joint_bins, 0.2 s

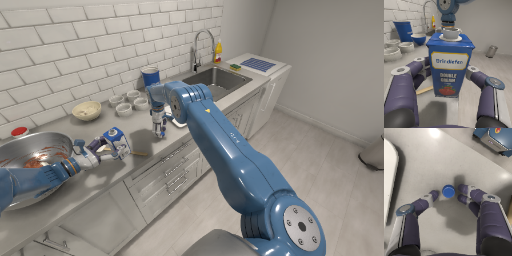R joints 109 15 44 -5 -64 -131, 687 -374 22, -1 1 -100, -48 88 1, 37, tips 0 -27 146, 12 26 147, -12 26 147. L joints 117 -19 76 110 -71 -50, 643 -142 143, 17 -97 -17, -99 -17 0, 49, tips 0 34 145, 12 -32 146, -12 -32 146. Torso joints 746. Camera 140 -58 614, 52 -52 -68, -70 -72 1

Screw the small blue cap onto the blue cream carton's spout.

128 128 128 128 128 128 75 128 128 128 128 128 128 128 128 128 128 128 128 128 128 128 70 128 128 128 128 128 128 128 128 128 128
